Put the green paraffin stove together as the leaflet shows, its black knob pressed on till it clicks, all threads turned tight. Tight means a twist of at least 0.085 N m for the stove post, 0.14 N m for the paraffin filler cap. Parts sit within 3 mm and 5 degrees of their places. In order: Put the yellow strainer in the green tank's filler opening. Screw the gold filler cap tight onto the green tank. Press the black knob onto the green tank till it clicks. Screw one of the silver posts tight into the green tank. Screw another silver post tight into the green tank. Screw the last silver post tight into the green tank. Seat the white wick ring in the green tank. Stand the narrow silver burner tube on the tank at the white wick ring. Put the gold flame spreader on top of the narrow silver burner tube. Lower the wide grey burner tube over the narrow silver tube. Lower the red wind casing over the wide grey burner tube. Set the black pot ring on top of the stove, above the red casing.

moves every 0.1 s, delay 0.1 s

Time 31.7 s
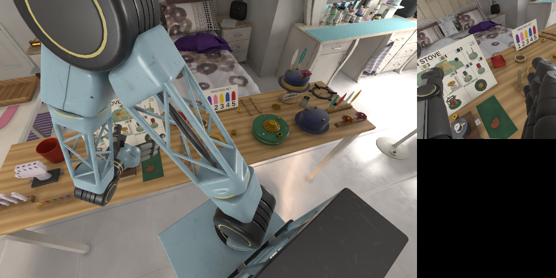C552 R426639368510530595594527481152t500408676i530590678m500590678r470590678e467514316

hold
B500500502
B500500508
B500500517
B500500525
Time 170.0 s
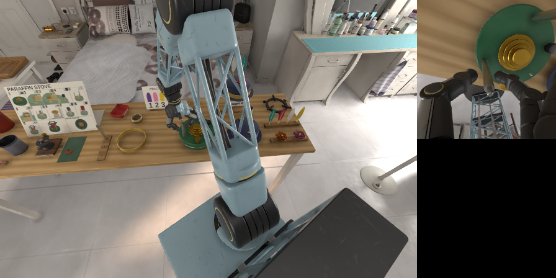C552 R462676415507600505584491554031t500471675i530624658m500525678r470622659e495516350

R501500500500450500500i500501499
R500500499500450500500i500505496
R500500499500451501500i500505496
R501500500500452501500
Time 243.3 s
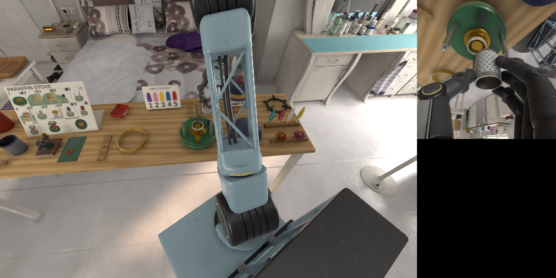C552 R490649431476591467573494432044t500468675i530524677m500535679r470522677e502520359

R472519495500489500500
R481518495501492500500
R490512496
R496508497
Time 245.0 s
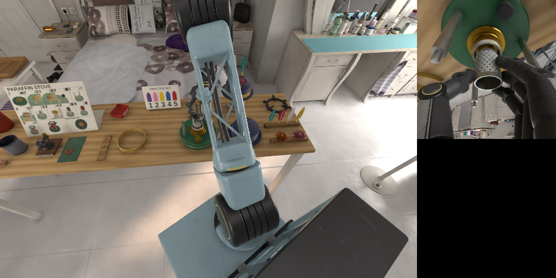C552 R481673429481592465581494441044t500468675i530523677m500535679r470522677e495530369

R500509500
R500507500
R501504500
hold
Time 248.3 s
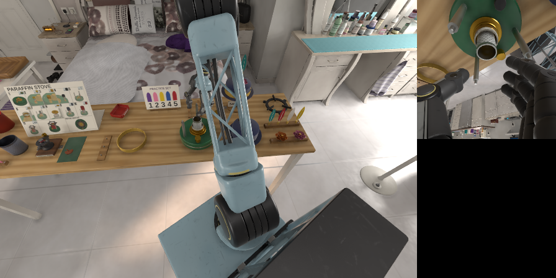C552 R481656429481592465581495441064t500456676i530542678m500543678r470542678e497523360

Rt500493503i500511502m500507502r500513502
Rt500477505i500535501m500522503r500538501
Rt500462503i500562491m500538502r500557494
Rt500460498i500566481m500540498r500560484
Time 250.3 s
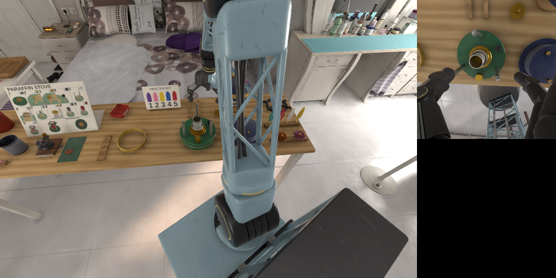C552 R493641428490598516599508512109t500429676i530624658m500562678r470622659e510504328

R500500495513470490500t500509500m500488500
R497502519508470490500t500509500m500488498
R494504537505470490500t500508500m500488492
R497510546503471490500t500509500m500488488
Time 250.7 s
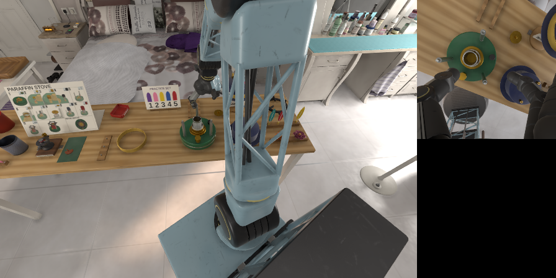C552 R493641432493595530580487558082t500440676i530624657m500545676r470622659e513502323

R500517547502470490500t500509500m500489485
R508526542502470490500t500509500m500490489
R514534537502470490500t500510496m500490494
R518540533502471489500t500511490m500491498
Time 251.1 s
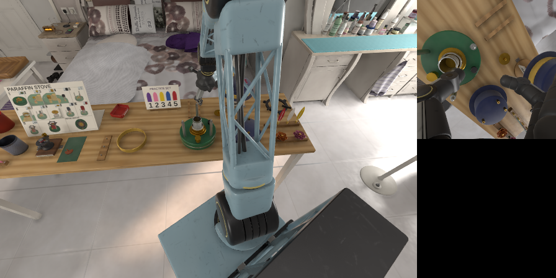C552 R495651449494595529545476586058t500450675i530624657m500531661r470622659e512509342

R520543532502471489500t500511485m500494499e515525548
R521545531502470488500t500511485m500496500e514527547
R523545531501470486500t500510490m500498500e507530546
R520546530498471482500t500508495
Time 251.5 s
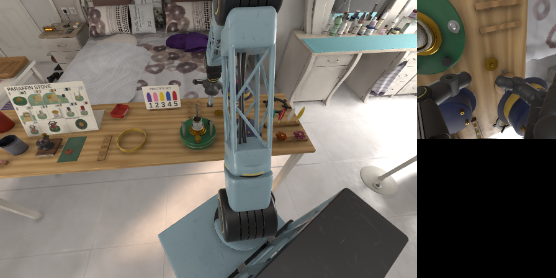C552 R503669462499596529499471596037t500465659i530624657m500525660r470622659e516520362

R519546531496472478500t500506499
R517544529494474477500t500505501
R517542526493478476500t500497503r500503497
R513536520494483480500t500503501
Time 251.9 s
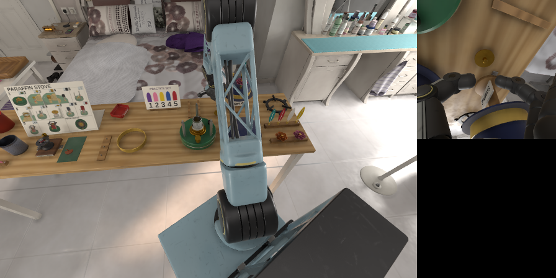C552 R511687475518595524456486589031t500470658i530624657m500525660r470622659e505537379

R508529515495487484500t500503500
R506519508497493490500t500504499
R504512503499497495500r500504496
R501505501
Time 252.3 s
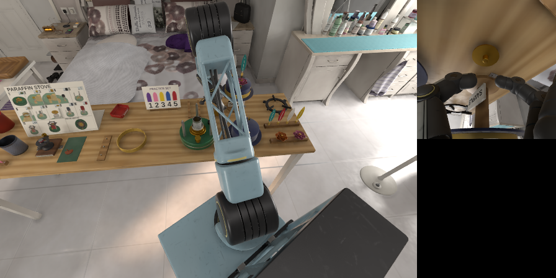C552 R513696479530593522444498583029t500472658i530624657m500525660r470622659e498546385

hold
hold
hold
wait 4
R501508500
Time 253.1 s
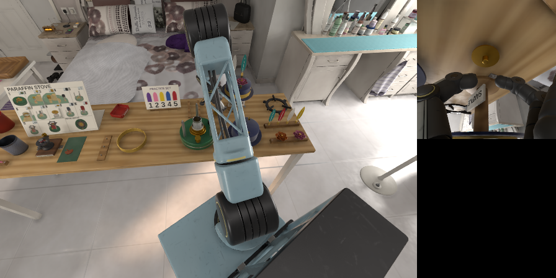C552 R514697479530593523444498583029t500473658i530624657m500525660r470622659e497547385

R502516501
R501526501
R500530501
R500524500
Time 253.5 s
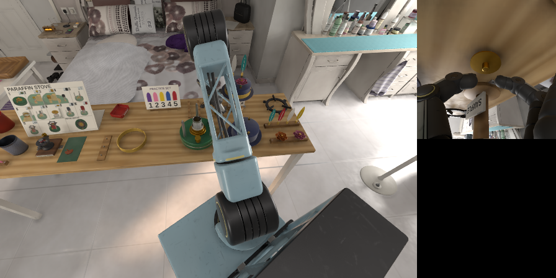C552 R514706479530593523444498583029t500473658i530624657m500525660r470622659e495553390

R500514500
hold
R500502500
hold
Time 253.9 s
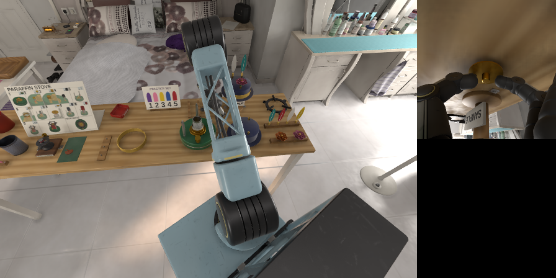C552 R514709479530593523444498583028t500473657i530624657m500525660r470622659e495555391

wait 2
R499502501t500502501m500496500r500503497
Rt500503501m500495500
R499502501m500495500
Rt500503501m500495500r500503497
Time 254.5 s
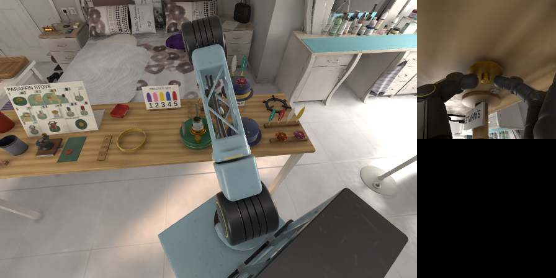C552 R514709480530593523444498583022t500475657i530624657m500521660r470621660e495555391

Rt500503500m500495500
R499502500m500495500
Rt500503501m500495500
R499501500t500503501m500495500
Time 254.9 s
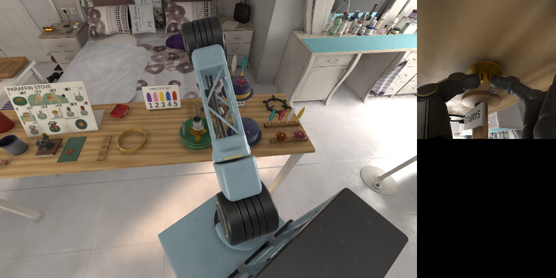C552 R514709480530593523444498583014t500478657i530624657m500515660r470621661e495555391

R500499500t500504501m500495500
R500495500t500499500m500499499
R500485500t500501499i500499501m500496497r500503498
R500475500t500504497i500495504m500492495r500499501
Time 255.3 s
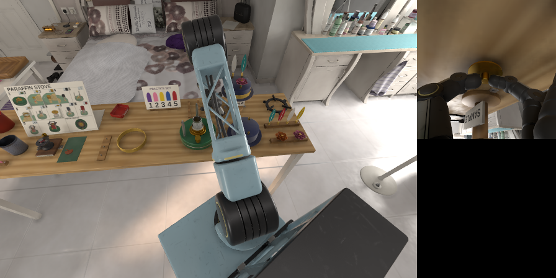C552 R514707479530593523444498583010t500479658i530624658m500513660r470621660e495554390

R500474500t500504498i500490508m500493497r500494505
R500480500t500504498m500494498r500492506
R499490500t500500502i500505495m500503503r500504496
R501496500t500503502m500501503r500508493
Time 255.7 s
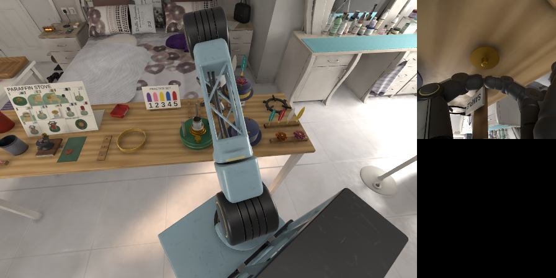C552 R514698480530593523444497583000t500483656i530616664m500506657r470616664e497548386

R500500500t500504502
Rt500505500i500504497m500499501
Rt500506500
Rt500505500
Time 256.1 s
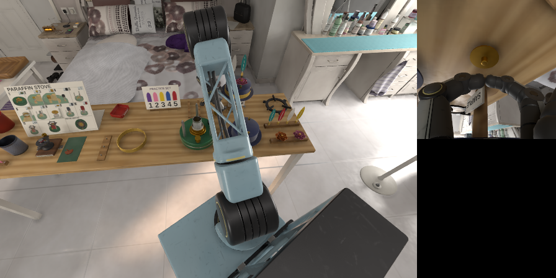C552 R514698480530593523444498583000t500487658i530625656m500508660r470625657e497548386

Rt500499500m500505500
R500501500500500501500t500494500m500508500
R499502499499500502500t500490500m500510500
R500504499499500503500t500489500m500511500
